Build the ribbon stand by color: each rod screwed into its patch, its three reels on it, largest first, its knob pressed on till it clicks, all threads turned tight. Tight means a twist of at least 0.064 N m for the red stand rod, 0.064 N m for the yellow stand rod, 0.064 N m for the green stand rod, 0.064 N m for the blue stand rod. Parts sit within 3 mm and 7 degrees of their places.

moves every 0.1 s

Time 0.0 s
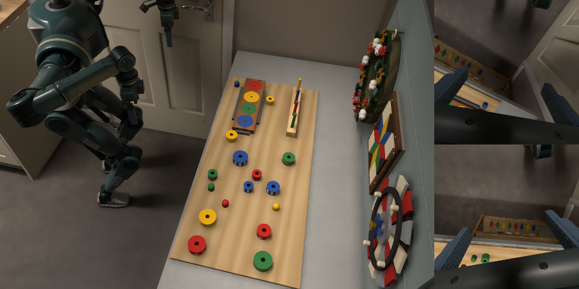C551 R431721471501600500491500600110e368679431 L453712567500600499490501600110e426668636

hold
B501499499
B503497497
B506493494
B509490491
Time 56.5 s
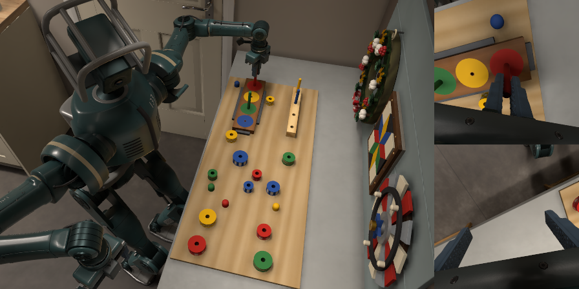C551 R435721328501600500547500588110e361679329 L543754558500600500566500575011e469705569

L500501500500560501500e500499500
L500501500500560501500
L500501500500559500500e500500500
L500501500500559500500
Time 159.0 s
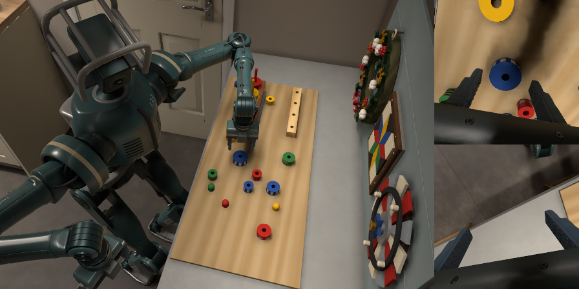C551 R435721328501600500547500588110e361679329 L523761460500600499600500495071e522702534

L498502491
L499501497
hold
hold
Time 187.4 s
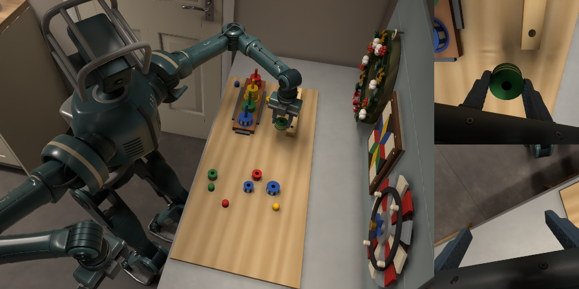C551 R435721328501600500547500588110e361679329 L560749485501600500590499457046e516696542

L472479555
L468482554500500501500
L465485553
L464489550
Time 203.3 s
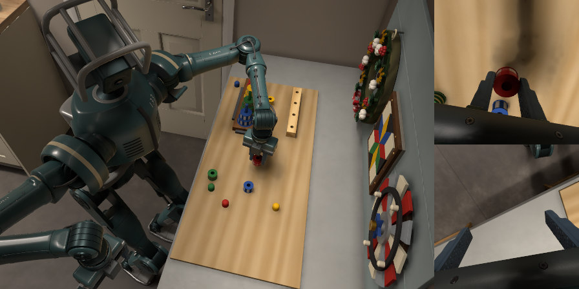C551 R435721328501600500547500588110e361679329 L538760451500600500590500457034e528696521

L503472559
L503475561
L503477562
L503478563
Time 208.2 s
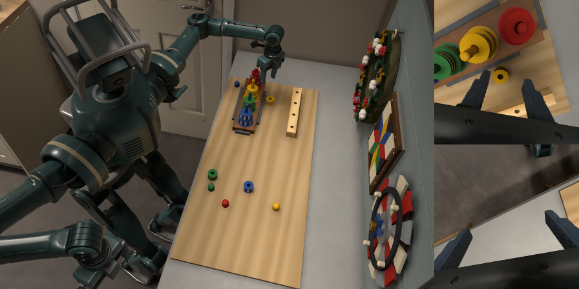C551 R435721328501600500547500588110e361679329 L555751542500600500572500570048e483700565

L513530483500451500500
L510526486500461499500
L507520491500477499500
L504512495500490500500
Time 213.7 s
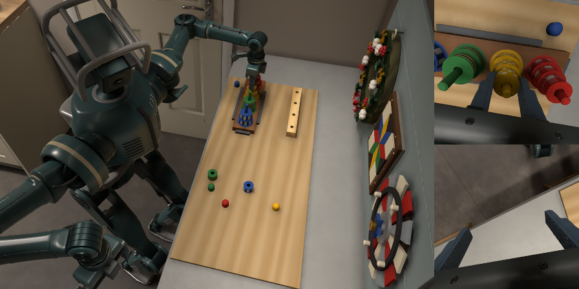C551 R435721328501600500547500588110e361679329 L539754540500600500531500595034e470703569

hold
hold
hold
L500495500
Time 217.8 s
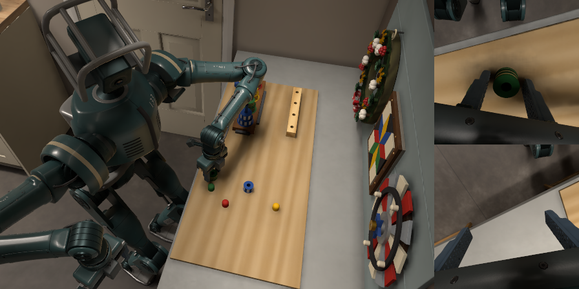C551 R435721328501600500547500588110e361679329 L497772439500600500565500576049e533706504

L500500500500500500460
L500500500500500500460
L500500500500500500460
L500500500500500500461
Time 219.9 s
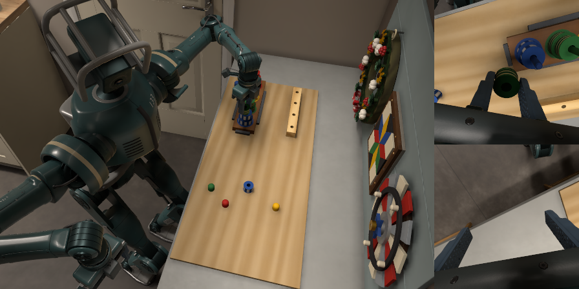C551 R435721328501600500547500588110e361679329 L528739494500600499565501576035e497698559

L519491559e462509519
L515495556e466509515
L512500552e471509511
L509504541e477508508
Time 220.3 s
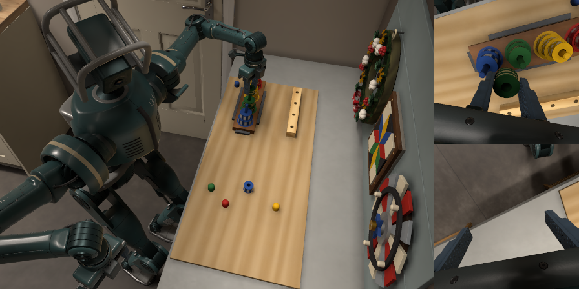C551 R435721328501600500547500588110e361679329 L534738517500600499565501576035e482701566

L505508526
L502508512
hold
hold
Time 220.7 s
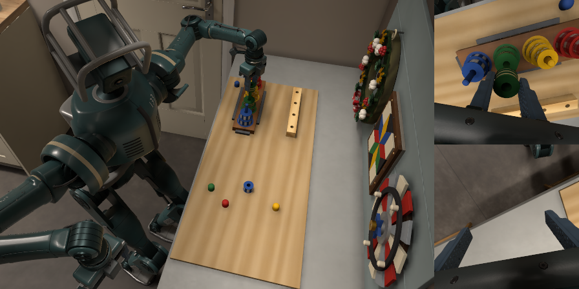C551 R435721328501600500547500588110e361679329 L534740522500600500565500576035e477703567

hold
L500502500
L499504501
L499506501
L500507500
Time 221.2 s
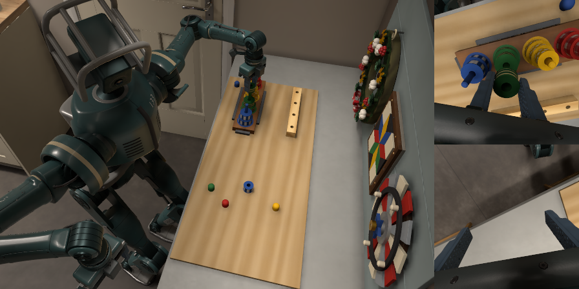C551 R435721328501600500547500588110e361679329 L534741522500600500565500576035e477703567

L500509500
L500512500
L499519500
L499525500
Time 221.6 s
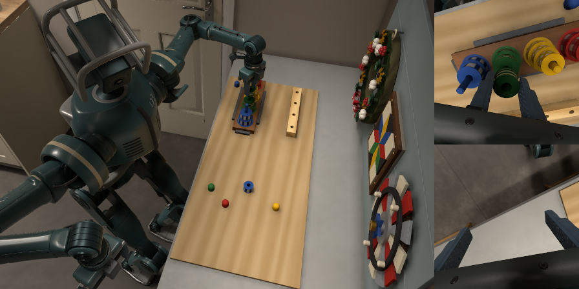C551 R435721328501600500547500588110e361679329 L534747522500600500565500576035e476703568

L500522500
L500515500
L500508500
hold
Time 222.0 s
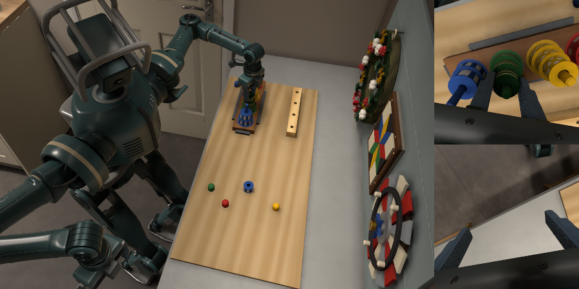C551 R435721328501600500547500588110e361679329 L534754522500600500565500576035e475702568

hold
L500501500500500501511
hold
L500501500500500500500
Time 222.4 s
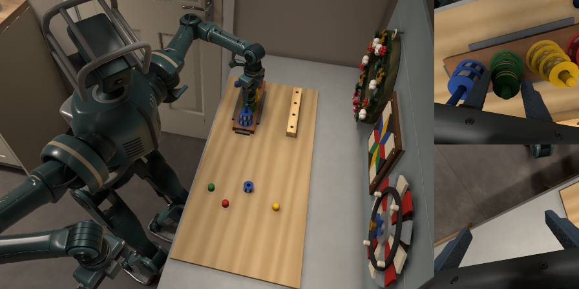C551 R435721328501600500547500588110e361679329 L534754522499600500565500576045e475702568

hold
L500498500
L500492500
L500484498500500500503
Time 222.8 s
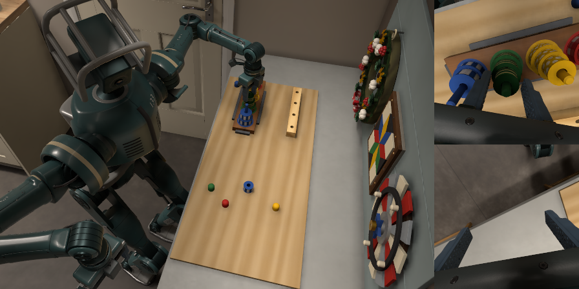C551 R435721328501600500547500588110e361679329 L534752522500600500565500576046e475702568

L500475491
L500471481
L498475463
L497483447
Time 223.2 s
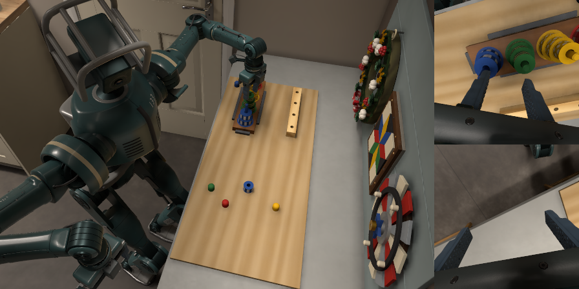C551 R435721328501600500547500588110e361679329 L534741511500600500565500576049e482701566

L496493439
L496501437
L496507436
L496510437e547491463
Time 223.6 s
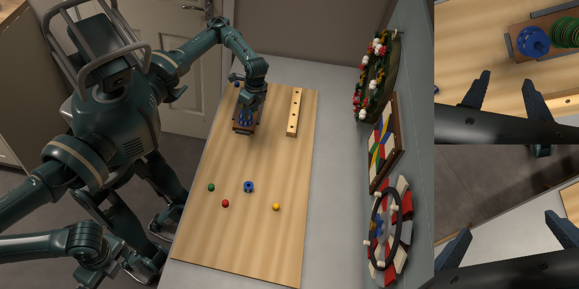C551 R435721328501600500547500588110e361679329 L532742484500600501565500576049e503697555

L496513438e545491457
L496515438e542491453
L496519439
L497520440
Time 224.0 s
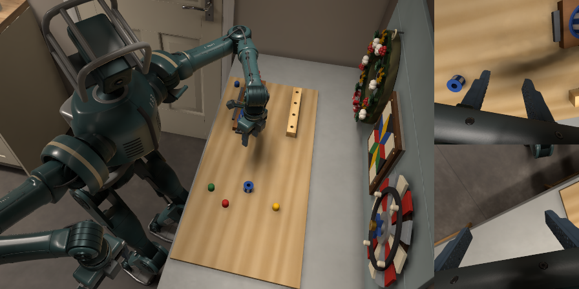C551 R435721328501600500547500588110e361679329 L530749457499600501565500576049e522694534

L497523441
L497524442
L497524446
L498523452499500499500
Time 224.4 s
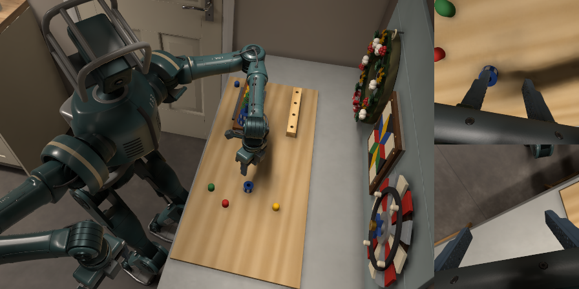C551 R435721328501600500547500588110e361679329 L529758436499600500565500576049e532697510

L499517466e506506465
L500511478
L501506490
hold
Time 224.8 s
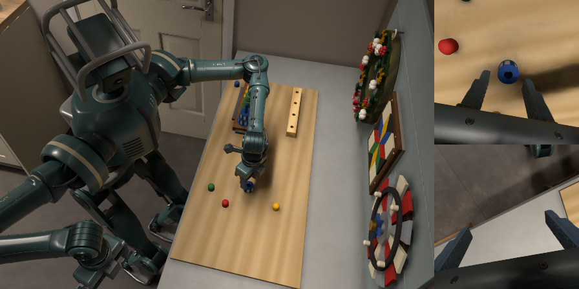C551 R435721328501600500547500588110e361679329 L528763425500600500565500576049e534699499

hold
hold
hold
hold
L500508501
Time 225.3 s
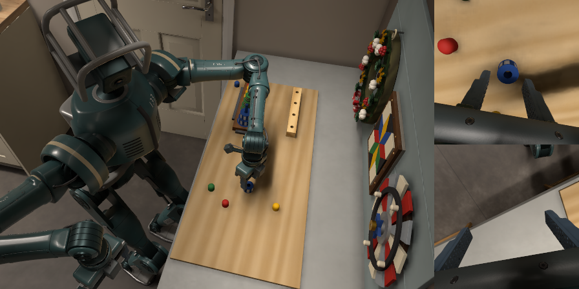C551 R435721328501600500547500588110e361679329 L529763425500600500565500576049e534699499

L501517502
L501522501
L500520500
L500512500
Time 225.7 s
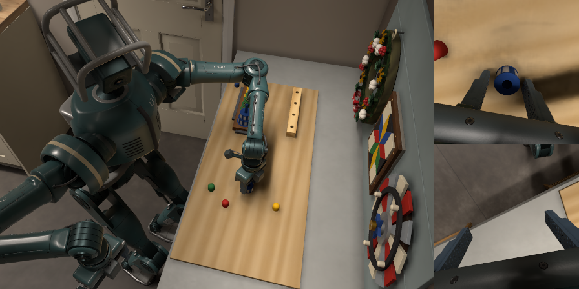C551 R435721328501600500547500588110e361679329 L529772425500600500565500576049e533703499

hold
L500500500
L500500500
L500500500500500500460
L500500500500500500460
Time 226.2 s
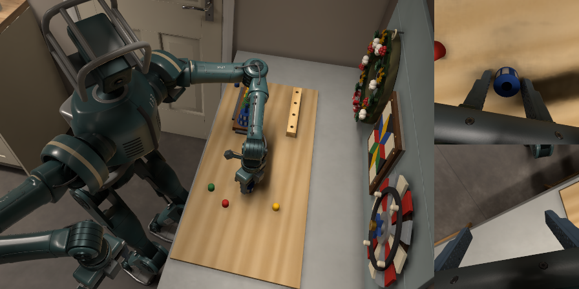C551 R435721328501600500547500588110e361679329 L529772425500600500565500576045e533704499

L500500500500500500460
L500500500500500500463
L500499500
L500492501
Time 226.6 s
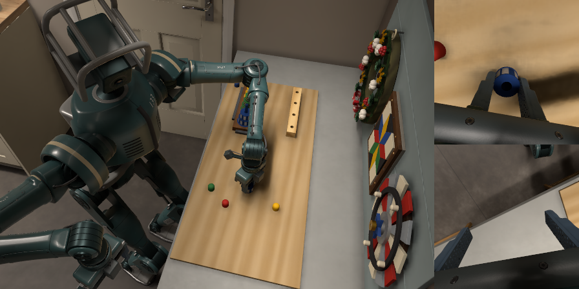C551 R435721328501600500547500588110e361679329 L529772425500600500565500576034e533704499

L500484504
L501475517
L501469532e496483534
L501467546e490482547
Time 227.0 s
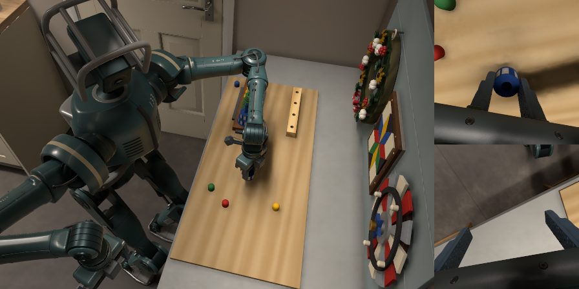C551 R435721328501600500547500588110e361678329 L529760435500600499565500576034e532699507

L501468555e484486555
Re500503500 L501472560e477490559
L501474562
L501477564501500501500
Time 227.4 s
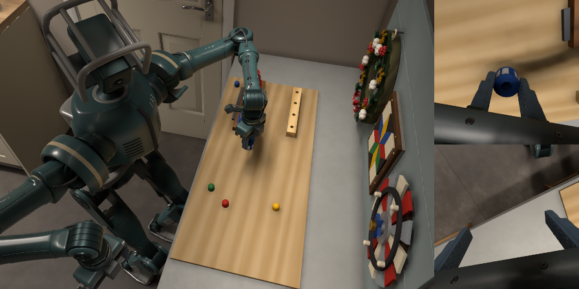C551 R435721328501600500547500588110e361679329 L529748461501600499565500576034e523694532

L502479564
L502483565
L501485565
L501489562
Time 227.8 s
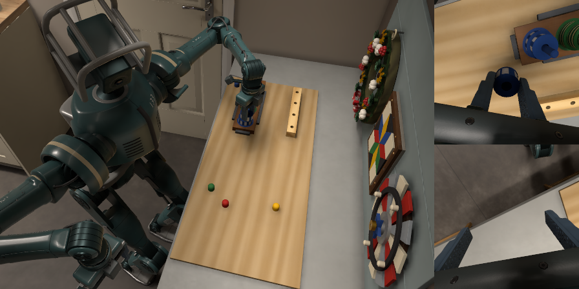C551 R435721328501600500547500588110e361679329 L530742485500600499565500576034e503697554

L502492557
L502495542
L501498527
L501500513
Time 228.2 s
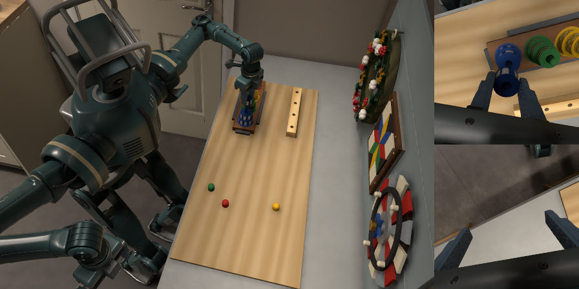C551 R435721328501600500547500588110e361679329 L530740504500600500565500576034e488700563

hold
hold
hold
L500501500
L499503500
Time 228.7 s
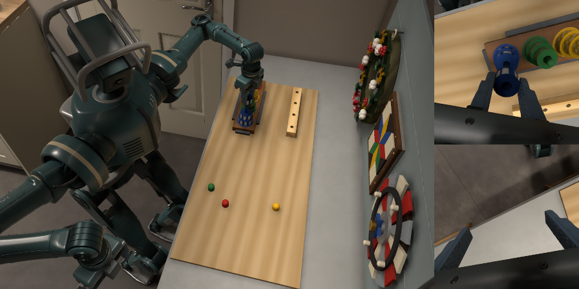C551 R435721328501600500547500588110e361679329 L530740504500600500565500576034e488700564

L499506500
L500508500
L500510500
L500512500
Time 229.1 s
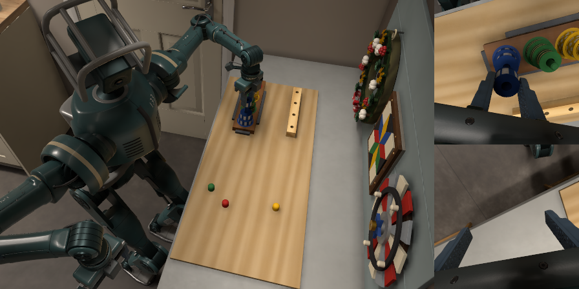C551 R435721328501600500547500588110e361679329 L530744504500600500565500576034e487700564

L500519500
L499525500
L499522500
L500515500e497504500
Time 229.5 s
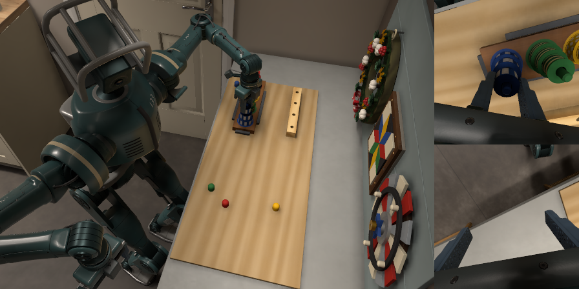C551 R435721328501600500547500588110e361679329 L530753504500600500565500576034e486700564

L500507500
hold
hold
L500500500500500500512
hold
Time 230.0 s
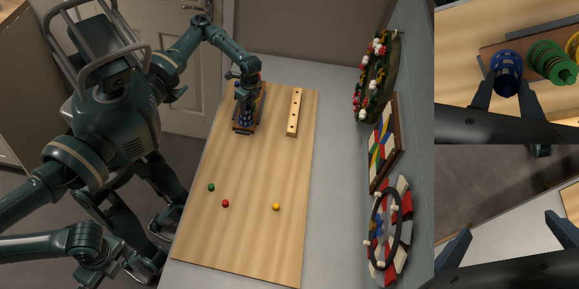C551 R435721328501600500547500588110e361679329 L530754504500600500565500576034e486701564

hold
hold
L500496500
L500489500
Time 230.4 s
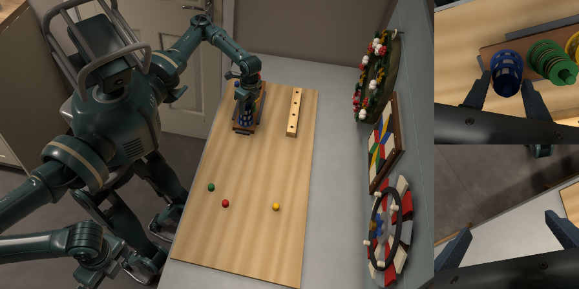C551 R435721328501600500547500588110e361679329 L530753504500600500565500576046e486701564

L500480496500500500491
L498472488
L494472473
L490479455
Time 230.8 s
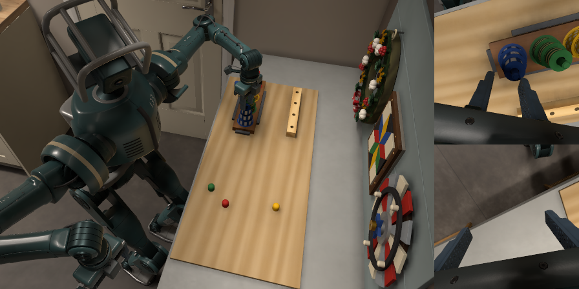C551 R435721328501600500547500588110e361679329 L529743499500600500565500576037e491699562

L487489443
L485497437e550485463
L485504438
L485509437
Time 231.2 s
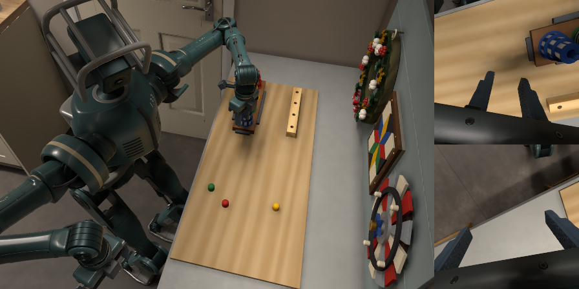C551 R435721328501600500547500588110e361679329 L523740473500600501565499576037e512694546

L485513438
L485515438e537495439
L486518440e530498439
L487520441e523500435
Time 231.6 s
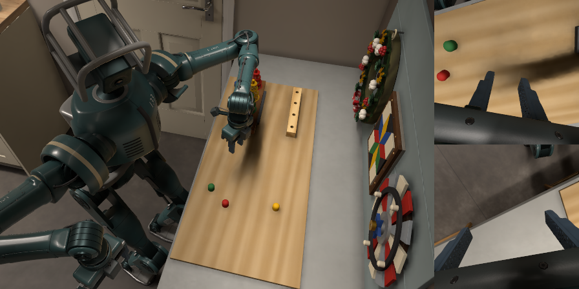C551 R435721328501600500547500588110e361679329 L517746450500600501565500576037e528691520

L487522441
L487524441
L487525443
L489525448499500499500
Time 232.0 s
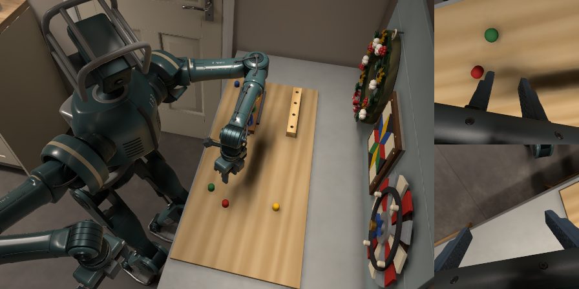C551 R435721328501600500547500588110e361679329 L511756422499600501565500576037e534695493

L492521459
L495515473
L498509486
hold
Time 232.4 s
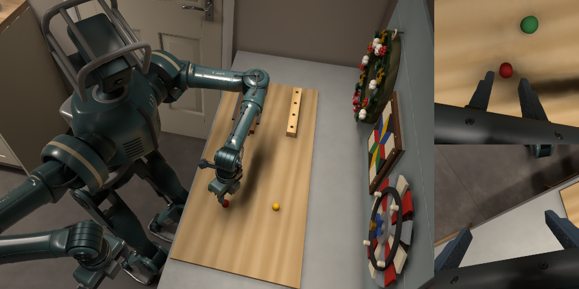C551 R435721328501600500547500588110e361679329 L508763409500600500565500576037e533699479

L501501499
hold
hold
L500505500e500498499
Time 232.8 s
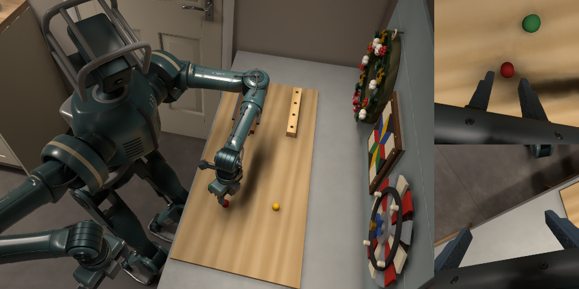C551 R435721328501600500547500588110e361679329 L508763409500600500565500576037e533699479

L500510501
L500517501
L500522501
L500520500
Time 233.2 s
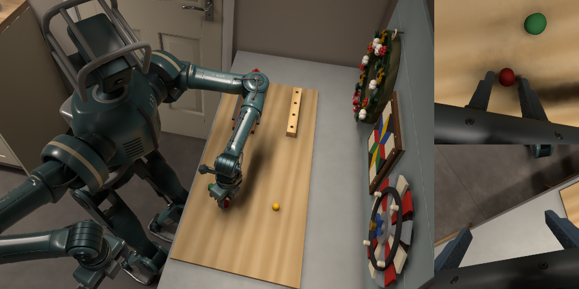C551 R435721328501600500547500588110e361679329 L508770409500600500565500576037e532702479

L500514500
L500506500
L500502500
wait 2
L500500500500500500463
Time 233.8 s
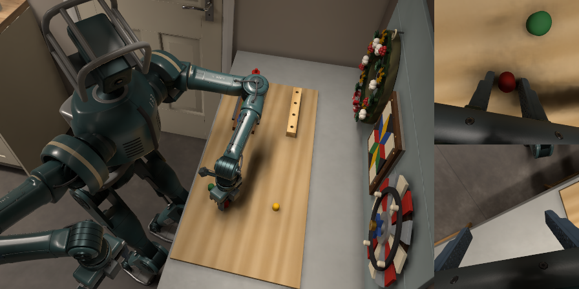C551 R435721328501600500547500588110e361679329 L508774409500600500565500576037e532704478

hold
hold
hold
hold
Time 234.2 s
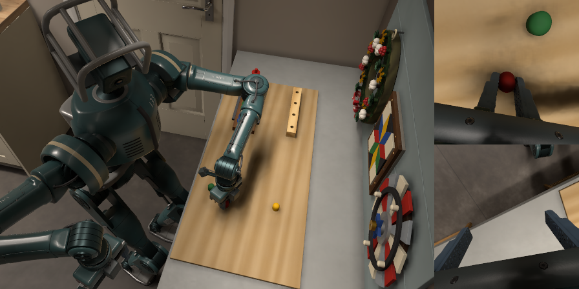C551 R435721328501600500547500588110e361679329 L508774409500600500565500576023e532704478

hold
L500496501
L500490501
L504484508
L509479520
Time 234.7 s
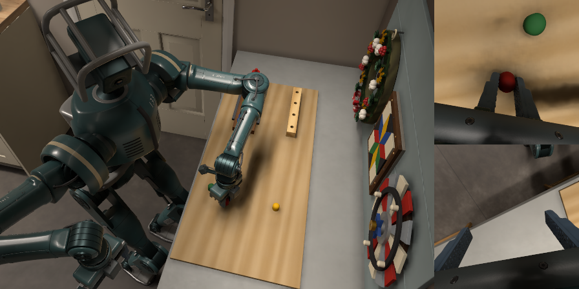C551 R435721328501600500547500588110e361679329 L509770410500600500565500576023e533702480

L515477534
L519476546
L521477553e498485561
L520478556e492485563
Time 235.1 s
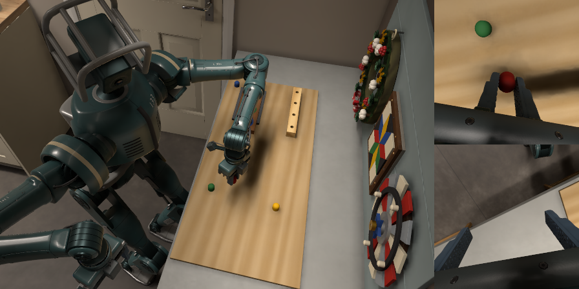C551 R435721328501600500547500588110e361679329 L515761426500600499565500576023e533696501

L519480556501500501500
L519482558
L519483558
L518484559
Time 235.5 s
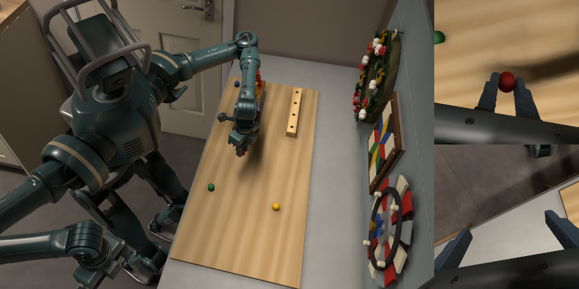C551 R435721328501600500547500588110e361679329 L523753450500600499565501576023e525694528

L517485559
L516486559
L516487559
L516487561
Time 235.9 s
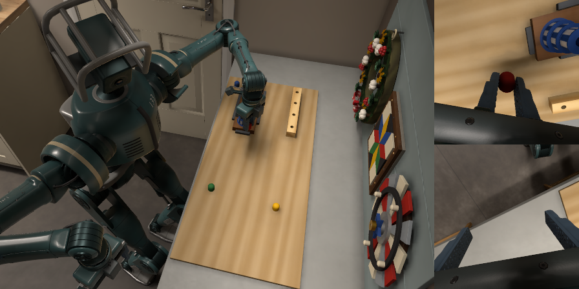C551 R435721328501600500547500588110e361679329 L530746475500600500565500576023e509696550

L515489561
L514490562
L513491561
L512492561e463511517
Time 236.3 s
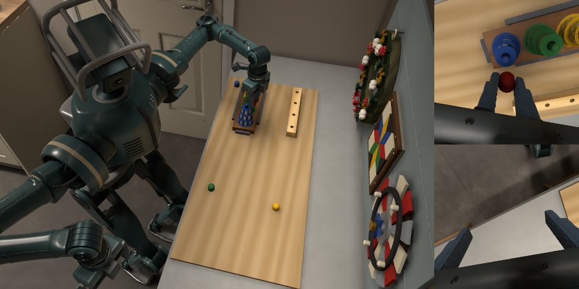C551 R435721328501600500547500588110e361679329 L537741505500600500565500576023e491699562

L511494562e467511514
L511495563e472510510
L510496562
L509498563
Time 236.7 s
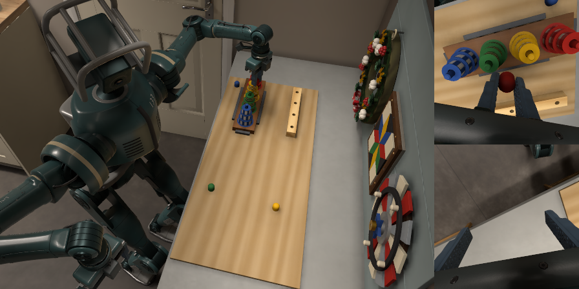C551 R435721328501600500547500588110e361679329 L541739531500600499565501576023e478703567

L507500560
L505503556
L504505544
L503507529
